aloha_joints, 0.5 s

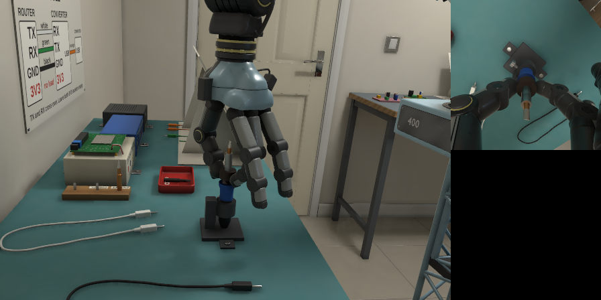R joints 34 35 51 122 139 -42 100, 595 69 963, 0 0 -100, -56 83 0, 20, tips 0 -22 175, 30 95 176, 0 21 177, -30 95 176. Torso joints 522. Camera 717 628 1186, -19 -93 -31, -98 18 6
[0.593, 0.605, 0.887, 2.122, 2.433, -0.739, 1.740, 0.13, 0.000, -0.022, 0.175, 0.030, 0.095, 0.176, 0.000, 0.021, 0.177, -0.030, 0.095, 0.176, 0.522]

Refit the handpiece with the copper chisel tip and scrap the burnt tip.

[0.415, 0.507, 0.649, 2.127, 2.643, -0.655, 2.544, 0.04, 0.000, -0.005, 0.168, 0.030, 0.094, 0.177, 0.000, -0.004, 0.166, -0.030, 0.096, 0.176, 0.522]
